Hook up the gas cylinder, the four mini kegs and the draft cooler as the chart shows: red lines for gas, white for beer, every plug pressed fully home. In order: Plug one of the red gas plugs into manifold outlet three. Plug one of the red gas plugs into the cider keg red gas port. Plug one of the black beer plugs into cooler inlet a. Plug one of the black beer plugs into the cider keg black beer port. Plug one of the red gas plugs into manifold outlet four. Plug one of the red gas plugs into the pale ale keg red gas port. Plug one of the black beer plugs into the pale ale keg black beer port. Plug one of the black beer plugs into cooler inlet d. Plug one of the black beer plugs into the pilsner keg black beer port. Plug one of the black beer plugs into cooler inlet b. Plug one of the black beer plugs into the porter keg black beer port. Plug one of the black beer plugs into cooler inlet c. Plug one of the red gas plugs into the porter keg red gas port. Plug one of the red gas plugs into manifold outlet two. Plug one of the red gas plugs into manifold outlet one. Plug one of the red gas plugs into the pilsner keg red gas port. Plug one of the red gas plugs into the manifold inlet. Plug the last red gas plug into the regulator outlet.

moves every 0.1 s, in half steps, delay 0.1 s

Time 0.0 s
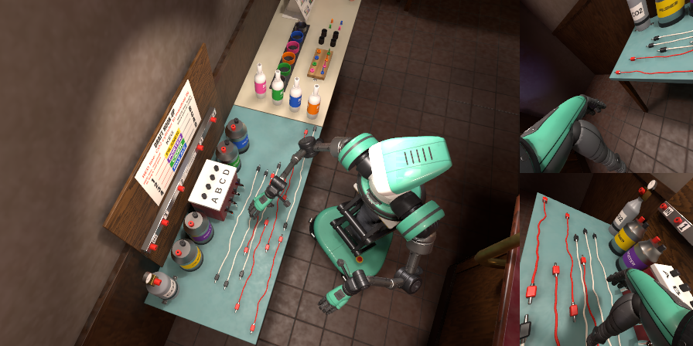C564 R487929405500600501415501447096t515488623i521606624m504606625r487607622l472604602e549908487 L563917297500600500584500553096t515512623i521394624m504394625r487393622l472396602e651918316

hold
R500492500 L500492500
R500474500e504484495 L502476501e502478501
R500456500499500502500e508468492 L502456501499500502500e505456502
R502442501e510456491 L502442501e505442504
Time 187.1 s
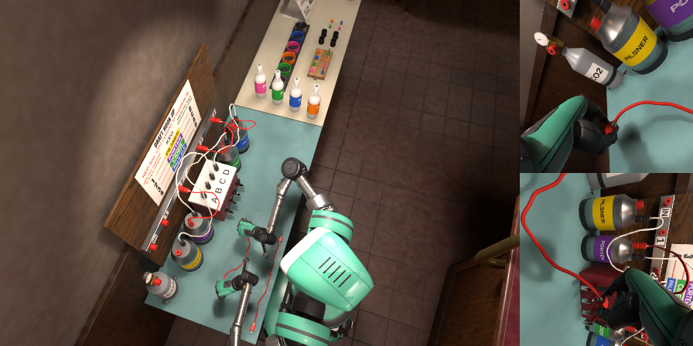C564 R465917385496568573401505490005t515532624i516560625m507544565r490541558l479540552e524852425 L439934306484595473599515493004t521467624i515440625m506456566r490460558l479459553e460880234

R457402468502472496500e504454502 L461450520531488503500m500500497l500499498
R464400468500472496500r499501499l500501500e508450501 L462450520531488503500
R466398469499470497500 L462450520531486505500t500466483m500499498r499499499
R470396469501470498500 L464448521531486505500
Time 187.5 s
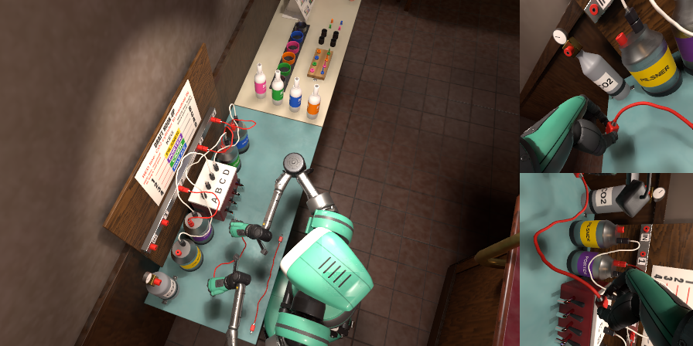C564 R456897379483568571405508470006t515532624i516560625m507545563r490542556l479541551e524842425 L431925311483598492598517506004t521467624i515440625m506456563r490459557l478458551e460877231

R472394470502470496500 L465446519531488505500e497484492
R474394471502468496500 L465446519531488503500t500466483r500498499
R470398474500466496500 L466448518531488503500
R459412479500464496500 L466448518531488503500
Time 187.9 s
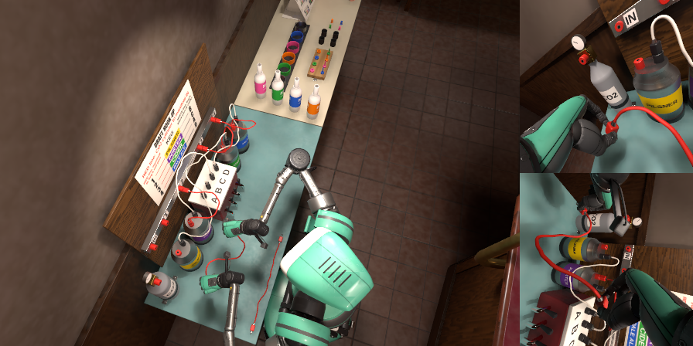C564 R450876372469568566414510450006t515532624i516560625m507545563r490542556l478541551e527833425 L424914316480597512597517519005t520467624i515439625m506455562r490458556l478458551e459874229

R445430486502462496500e504478495 L468448518531488505500
R426454493502462496500e492486492 L468446518531486505500
R410474501502462496500e477498488 L470448519531486505500t499466484i507535481
R395488504500464496500t506535484r500501500l500501499e465504485 L470446519531488503500
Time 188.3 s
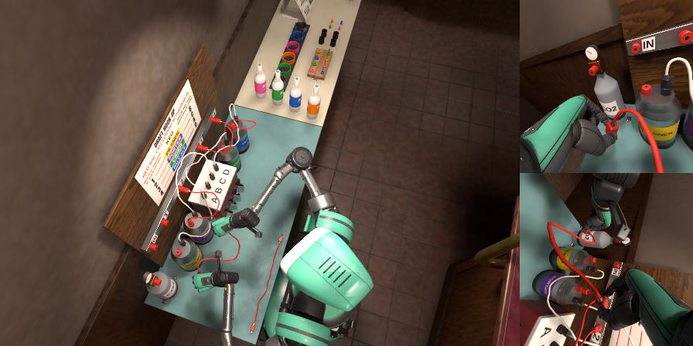C564 R437863369456569557430514430006t515532624i516560625m507545563r490542556l478541551e528828425 L417903320476592530594515531005t519467624i515439625m506455562r490457555l478458551e459874229

R390496506500464496500 L469450521531488503500
R388504505502466496500 L463460523531488503500
R389510503501470498500 L458468530531488505500e494502517
R394526503501472498500 L451484535529488504500t507466484e493506525
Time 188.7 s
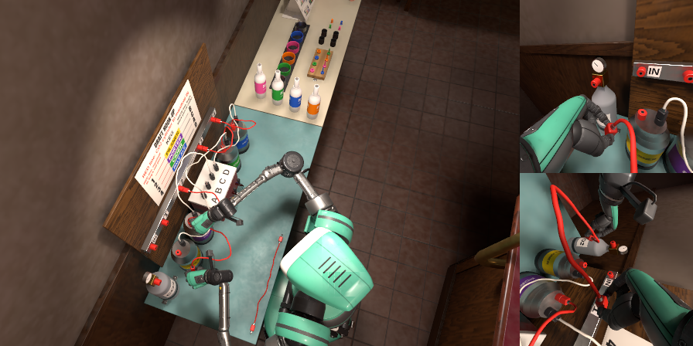C564 R415862370446570546450516415006t515532624i516560625m507545563r490543556l478542551e519830420 L410894325471583547591509541005t512467624i516439625m506455562r490457555l478458551e458874230

R401536502501474498500 L449496541529488504500e494512532
R417542500501480498500 L452510540525490502500
R435540499500486500500 L458512536521492503500t511466484
R457532503502490501500 L469512526515494500500
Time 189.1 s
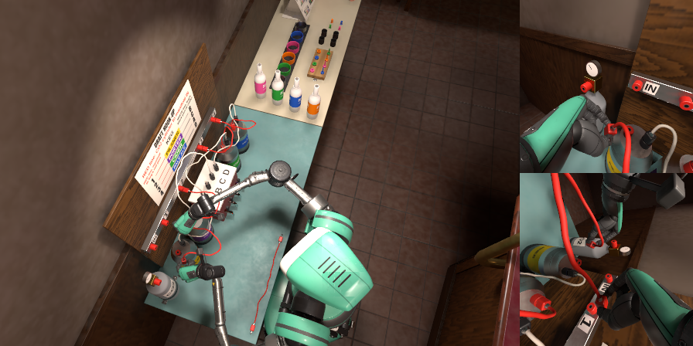C564 R396868369440571536464517408006t515531624i516560625m507545563r490543556l478542551e507834412 L399894334465573559587502549004t510467623i517439625m506455562r490457555l478458551e457876236

R472522505502494501500 L479506517511496500500
L490502509
R497506501 L498500504
Lt511466483
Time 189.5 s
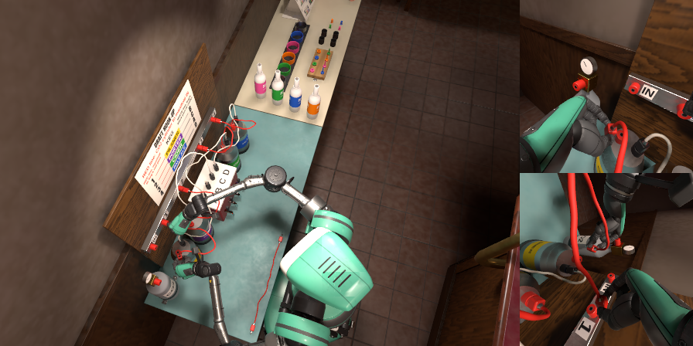C564 R391872370439571534468517407006t515531624i516560625m507545563r490543556l478542551e502838408 L395895337464569562586499551005t511467624i517439625m506455562r490457555l478458551e457878240

hold
R500500500
hold
hold
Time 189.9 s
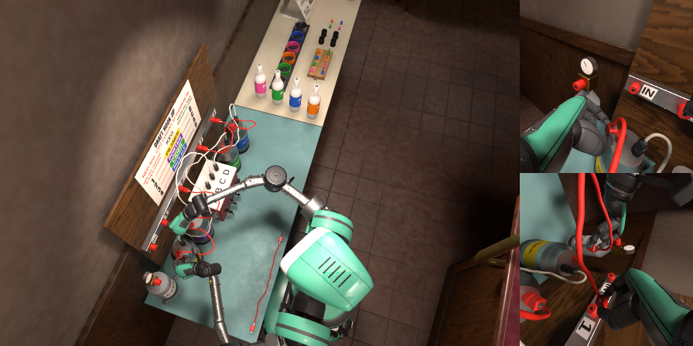C564 R391872370439571535468517407006t515531624i516560625m507545563r490543556l478542551e502838408 L395895337463569562586499551005t515467624i516439625m506455562r490457555l478458551e457878240

Rt506535483i507465481
hold
hold
hold
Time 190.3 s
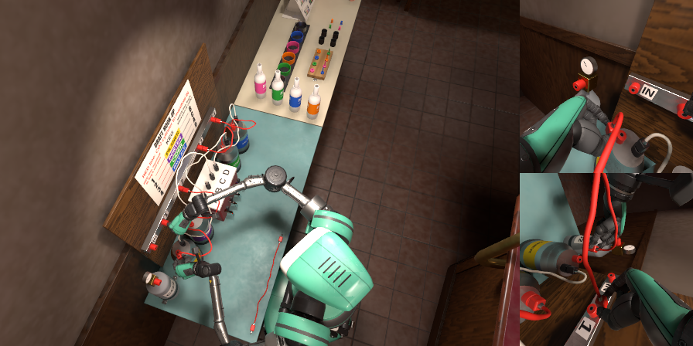C564 R391872370439571535468517407006t516531624i516560625m507545563r490543556l478542551e502838408 L395895337463569562586499551005t517467624i516439625m506455562r490457555l478458551e457878240

hold
hold
hold
hold
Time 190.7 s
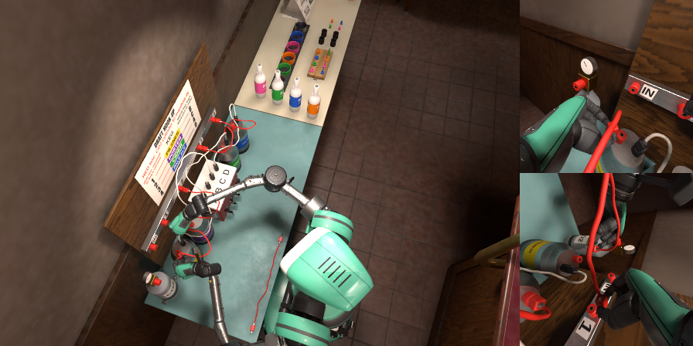C564 R391872370439571535468517407006t517531624i516560625m507545563r490543556l478542551e502838408 L395895337463569562586499551005t518467624i516439625m506455562r490457555l478458551e457878240

hold
hold
hold
hold
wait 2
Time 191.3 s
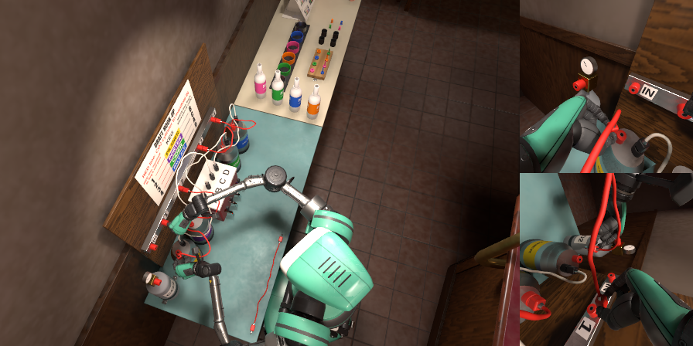C564 R391872370439571535468517407006t517532624i516560625m507545563r490543556l478542551e502838408 L395895337463569562586499551005t518467624i516439625m506455562r490457555l478458551e457878240

hold
Lt503466484i507535481
hold
Rt503535484
hold
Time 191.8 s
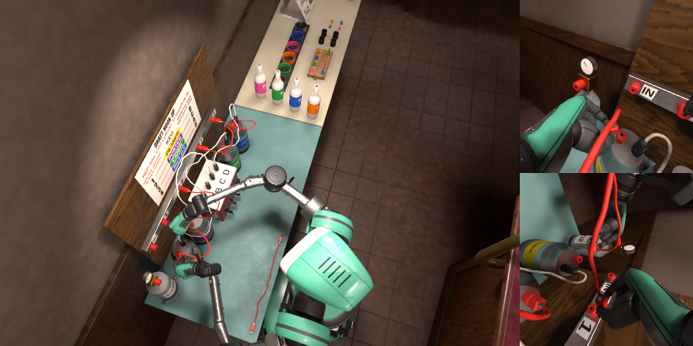C564 R391872370439571535468517407006t518532624i516560625m507545563r490543556l478542551e502838408 L395895337463569562586499551005t518467624i515439625m506455562r490457555l478458551e457878240

hold
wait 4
R500500500t502535484 L499500502
R499512502500498500500 L492500512
R498526504 L483500523501500503500
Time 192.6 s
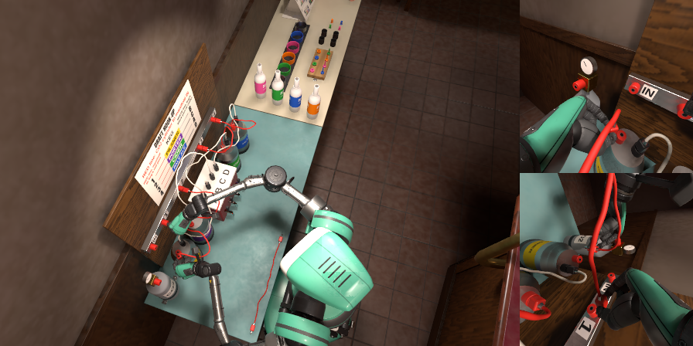C564 R390872370439571535468517407006t517531624i516560625m507545563r490543556l478542551e502838408 L395895337463569562586499551005t518467624i515439625m506455562r490457555l478458551e457878240

R497540507500496500500 L477504531
R494544508500496500500 L476508533501500503500
R490536507500496500500e497512497 L481510529t502466484
R487524505 L487510520
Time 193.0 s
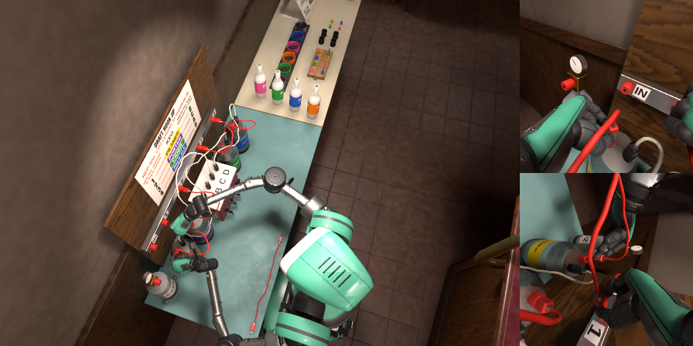C564 R389880371438571533470517406006t517531624i516560625m507545563r490543556l478542551e502842408 L390896343463568563586500551005t518467624i515439625m506455562r490457555l478458551e456878246

R487510505 L495512511
R488504503 L499514502499498502500
R488498503 L501514498
R487498505 L500516500e499502497
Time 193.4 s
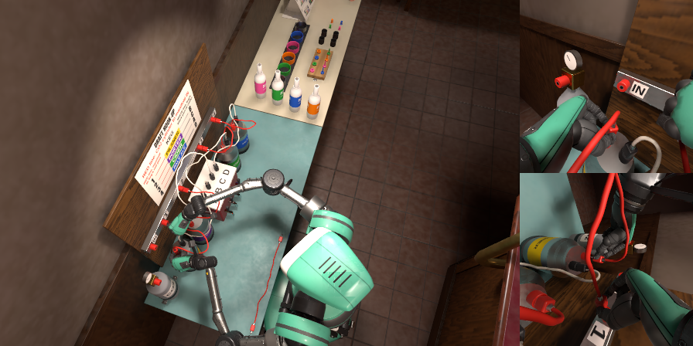C564 R387882372438571532471517406006t517531624i516560625m507545563r490543556l478542551e500843406 L389899345461568562586501552005t517467624i515439625m506455562r490457555l478458551e457879249

R487500505 L500518500
R488500503 L500518500
R491498500
L500510500
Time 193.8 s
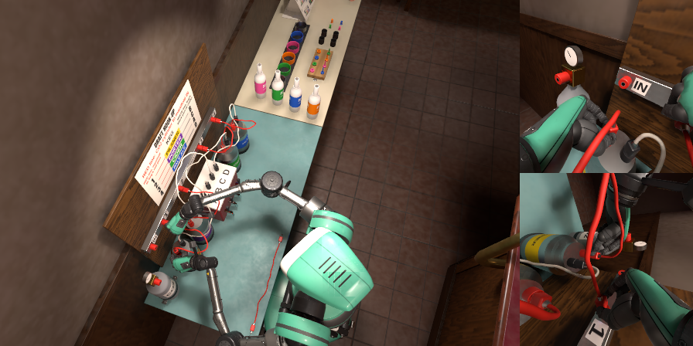C564 R384882373438571532471517406006t517531624i516560625m507545563r490543556l478542551e499844404 L389902345461568562585501552005t517467624i515439625m506455562r490457555l478458551e456879249

Rt502535484i508465480
hold
hold
L500516500
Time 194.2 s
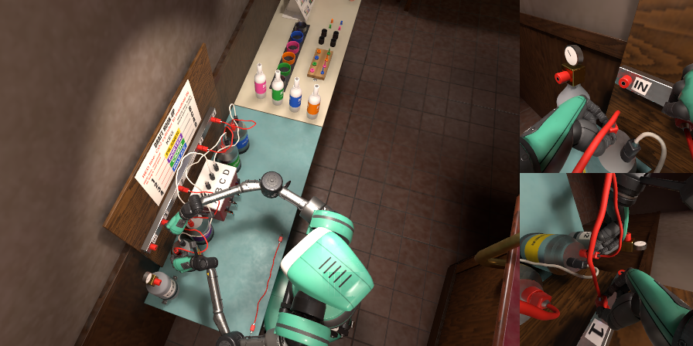C564 R384882373438571532471517406006t517531624i516559625m507545563r490543556l478542551e498844404 L389902345461568562585501552005t517467624i515439625m506455562r490457555l478458551e457880249

L498526499
L498536499t501466484i507536480
R495502502 L498540499499500497500
R484502506 L496542500t502465483i507534481
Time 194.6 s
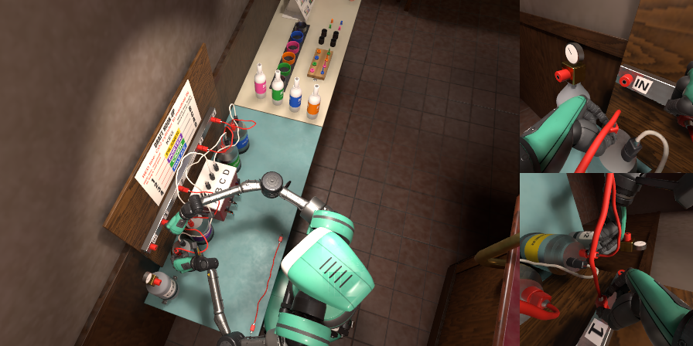C564 R384882373438571533471517406006t516531624i516559625m507545563r490543556l478542551e498844403 L389904345461567563585502552005t518468624i516440625m506455562r490457555l478458551e457881248

R475502513 L494538499
R469502515 L493538501
R471504516501500503500
R471502516t499535484i507465481 L490538502
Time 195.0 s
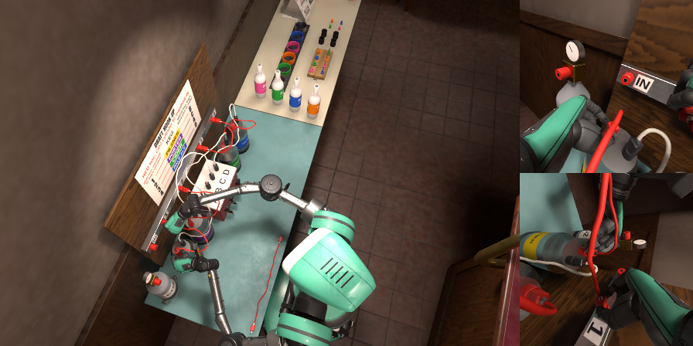C564 R382882373438572532471517406006t519531624i516559625m507545563r490543556l478542551e496845401 L390904345460566564586502552005t520468624i517440625m506455562r490457555l478458551e458881248

R470504517
R472504518t501536483
hold
hold
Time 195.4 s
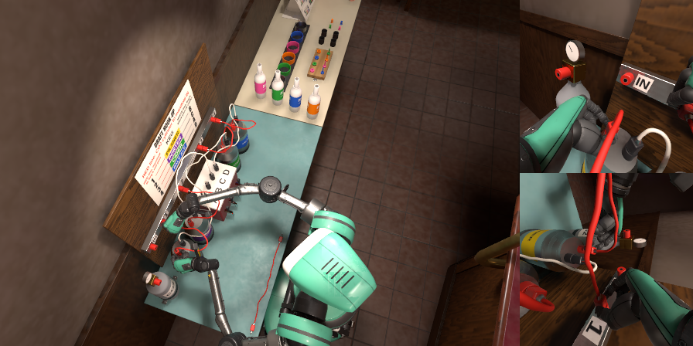C564 R381882374437571532472517406006t520531624i517559625m507545563r490543556l478542551e495846399 L390904345460566564586502551005t520468624i517440625m506455562r490457555l478458551e458882248

hold
R490504507500502500500t499519494i502481493 L494518504t500481494i503518493
R500504500t499500500i500499500 L497502503t500499500i500501500
R500502500t500499500i500501500 L497498503t500501500i499499500e496490500
Rt501499500i501502500 Lt500501500i499499500
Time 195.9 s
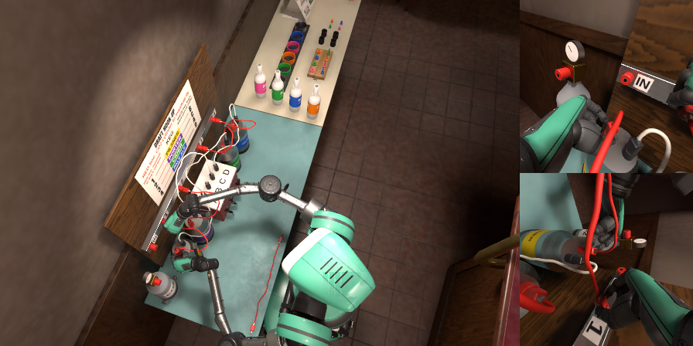C564 R381882374437571532471517406007t519530625i516559625m507545563r490543556l478542551e496846401 L389904345461567563586501552007t520469624i518440625m506455562r490457555l478458551e457881248

Rt501499500i501502500 Lt501501499i500498499
R503498499t500498500i500502500 L503500499t501501500i500497500
R505480494t498493500i499509500m500499504r500499502l500498503 L511498485t499508499i499490500m500501504r500502504l500502503
R511460490500502500500t497489500i499514500m500498507r500498506 L520496470498502499500t497513500i499486501m500501506l500501503
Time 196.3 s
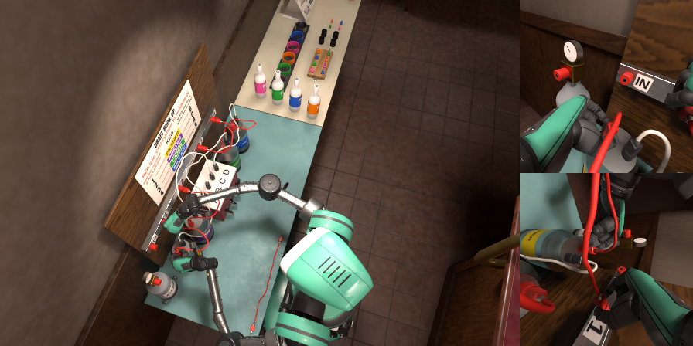C564 R381882374437571532471517406011t520528625i517562625m507545563r490543556l478542551e496845401 L389904345461568562586501552011t520472624i517437625m506455562r490457555l478458551e457880248

R534440478499508502500t496490500i499513500m500499509r500499505l501498506e520458524 L536492448492504499500t496511500m500499507r500502507l501502506
R560434468499516502500r500499503e536442538 L549486439487506499500i499493500m500500506r500500504l500500504
R584440463499524502500m499501504r500500502 L561480442478508499500m500500506r500500503
R599452465498528504500t499499500m499500503r500500502l500500502 L565474452470512498500t499500500r500500502l500500502
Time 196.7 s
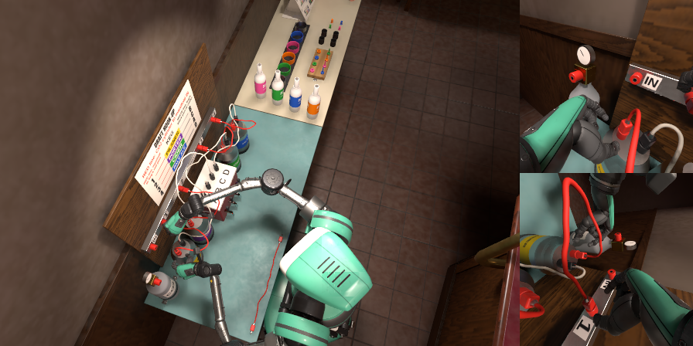C564 R387872370439570536466517408028t516517625i515576625m507543571r490541561l478540556e501838406 L396903336463571560587503550029t516484624i516424626m506455570r490459562l478460556e458880239

R611478473498530504500r500500502l500500502 L567488462467514496500r500500502e499474469
R616490481497532501500m500500501r500500502 L564502469465514495500r500500502
R617504489497532501500r500500502l500500502 L562522473465514495500r500500502l500500501
R615510492497532501500r500500502e550484531 L560538474465514495500
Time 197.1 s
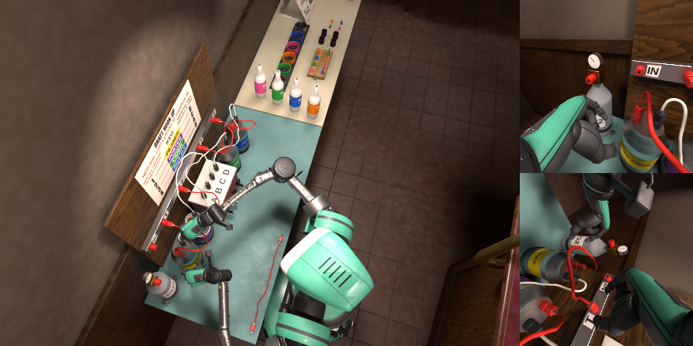C564 R409865365445569547447515416029t515516625i515577625m506543574r490541564l478539558e512829415 L409900327469582547591511541029t515484624i515423625m506456574r490459564l478460558e459876231

R615518497499534502500l501500501 L558546469467514496500r500501501
R613524498499536502500r500499501 L554548463467514496500l501501501
R606538499499538502500 L552546457467514496500e508494477
R597552499497542501500 L549546454467514496500
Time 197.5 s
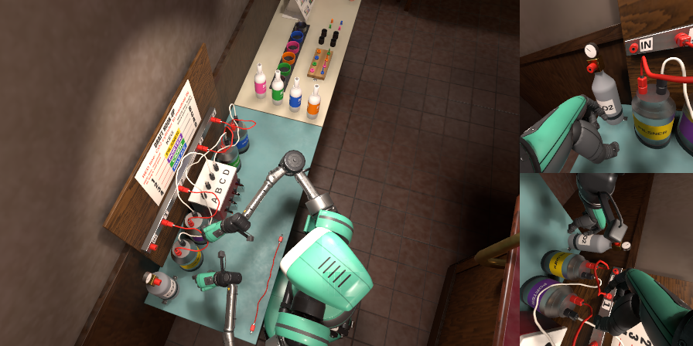C564 R432868364455568557429512430029t515516625i515577625m506543574r490541566l479539560e521828421 L421909320475592529594517529029t515484624i515423625m506456574r490460566l478460559e460876228

R582570502497542501500 L545544452467514496500
R571586503499542502500e470518489 L545548452465514495500
R561600505499540502500 L544546452467514496500
R556604507499538502500 L544544450467514496500
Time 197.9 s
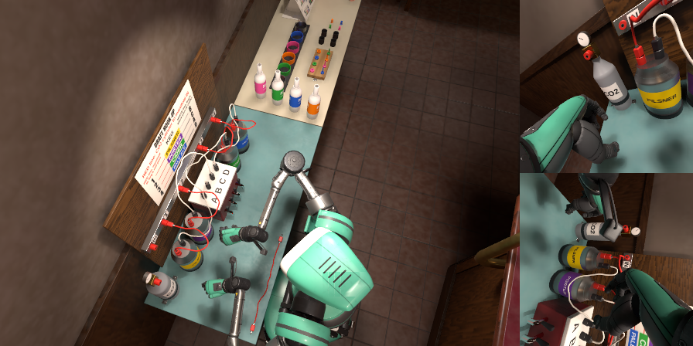C564 R450881365470569566413509452029t515516625i515577625m506543574r490540566l479539560e520830421 L431918310479597510597520515029t515484624i515423625m506456574r490460566l479461560e462875224

R552606510499534502500 L544544450467512496500
R551606514499532502500e464554482 L544544450466512498500
R554606517499530502500e471558482 L544544450467514496500
R555604518499528502500e478562486 L544544452467514496500
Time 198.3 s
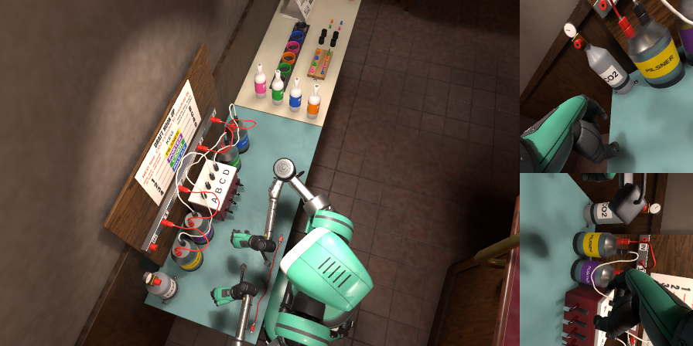C564 R462902367486569571403506475029t515516625i515577625m506543574r490540566l479539560e512840418 L440927299481597489598520501029t515484624i515423625m506456574r490460566l479461560e465876220

R560602518499528502500e483568488 L544546450467514496500
R563596521498528504500e490566487 L544546450466514498500
R566594523500528504500 L545546448467512496500
R570590525499528502500 L546546451467512496500e507510499
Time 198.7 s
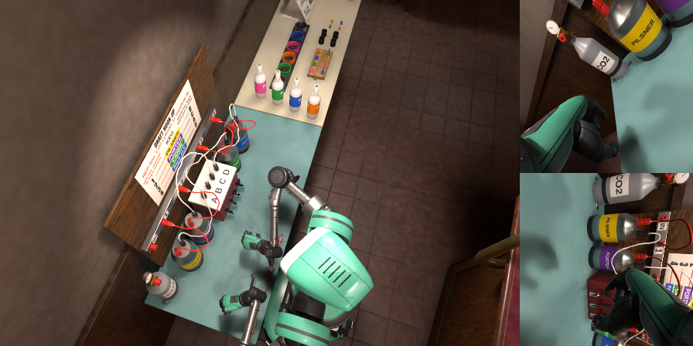C564 R474923371498569572400504494029t515516625i515577625m506543574r490540566l479539560e509853415 L449936288480593469598516486029t515484624i515423625m506456574r490460566l479461560e467877218

R574588526499526502500 L549548450467514496500e506512501
R576584525499526502500 L551548450466514498500e507516503
R581580519499526502500e513558490 L558550454469514497500e509524509
R583570511499526502500e483532470 L563546462471512496500e515534511
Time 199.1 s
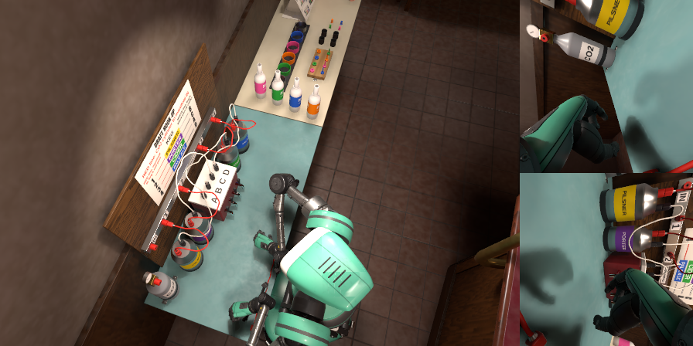C564 R489941376510570571401502513029t515516625i515577625m506543574r490540566l479539560e511866414 L459945277478584450596509474029t515484624i515423625m506456574r490460566l479461560e469880217

R576554501499522502500e453508453 L562542473476512496500e549560493
R561536496499518502500e444496444 L554532482480508496500e584576474
R547522493500514500500e456498452 L542524484484506497500e585562472
R534516493500510500500e469500462 L529516489489504500500e558538482
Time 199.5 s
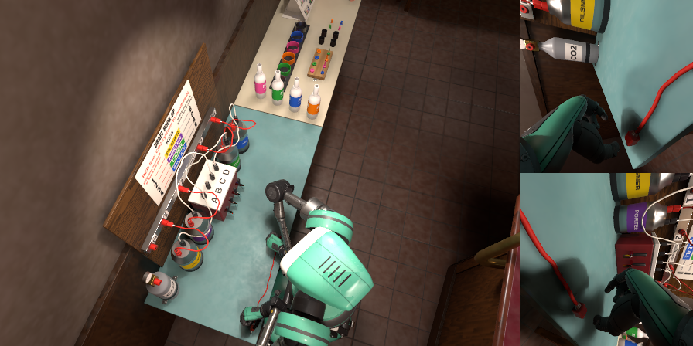C564 R504953377519571568404500528029t515516625i515577625m506543574r490540566l479539560e505870406 L470953271476575438594502466029t515484624i515423625m506456574r490460566l479461560e478890216

R519508497500506500500e482500477 L515508496e529516493
R506504501500504500500 L507504499498500499500
hold
hold
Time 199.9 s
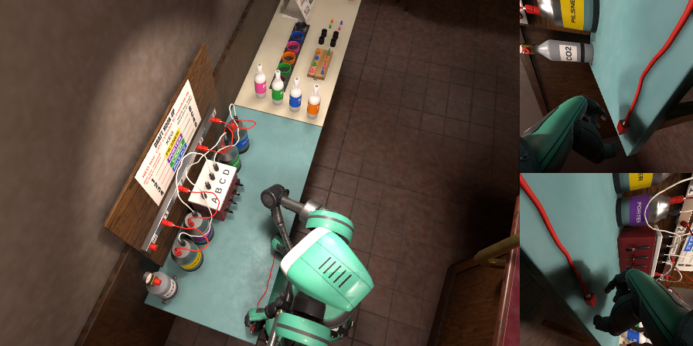C564 R509955377522571567405499532029t515516625i515577625m506543574r490540566l479539560e501871401 L474955269475572435593499464029t515484624i515423625m506456574r490460566l479461560e485896214

hold
R500512500t500505500i500496500 L497512501499498502500t500496500i500504500
R497526501503500499500i500495500 L496524500499494502500t500495500i500505500
R497532501t500505500i500495500 L497530501
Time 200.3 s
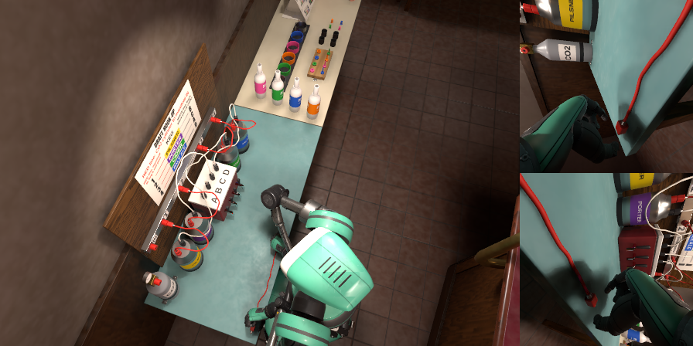C564 R509956377523570567406499533026t515518625i515575625m506543574r490540566l479539560e501871401 L474957269476571434594499465027t515482624i515424625m506456574r490460566l479461560e486896214

R497526501t500505500i500495500 L500528500t500496500i500505500
R500518500t500505500i500495500 L500520500500498500500t500496500i500504500
R500512500i499495500 L499512497i500505500
Rt499505500i499495500 L500504500t500496500i500505500
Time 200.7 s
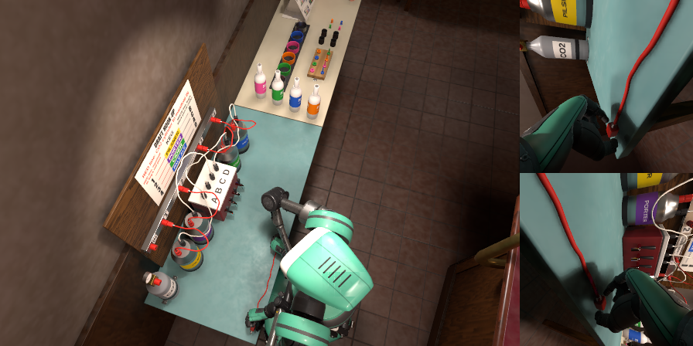C564 R509961377523570568405500533018t516524625i516569626m506543574r490540566l479539560e502875399 L474962269477571433595499467019t515477624i515430625m506456574r490460566l479461560e487898216

Rt500505500i500495500 Lt500496500i500505500
Rt499505500i500494500 Lt500496500i500505500
Rt500505500i501494500 Lt499496500i500505500
Rt500505500i501494500 Lt499496500i500505500
